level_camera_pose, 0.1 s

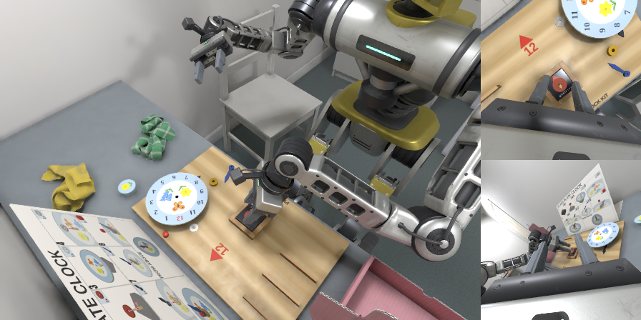R -83 431 647, -1 4 -100, -85 53 3, 53. L 17 612 359, -38 93 1, 5 1 100, 44. Base. Camera 1387, -1 77 64, 100 1 0
R479608412499504400415553503053 L504653340462593501505501600044 B500500500

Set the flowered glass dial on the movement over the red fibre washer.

R478614406490502401424565509053 L507643339467594497500504600044
